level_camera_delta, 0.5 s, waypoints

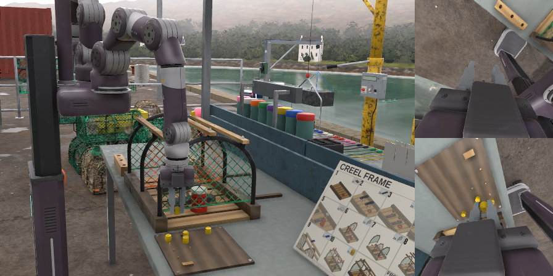R -78 458 1146, 1 100 0, -99 1 -15, 17. L -614 121 1986, 0 100 1, 64 1 -77, 40. Base. Camera 591, 0 21 98, 100 -2 0

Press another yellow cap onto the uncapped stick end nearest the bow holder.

R499388510502426501483 L500500500500500500500 B500500500
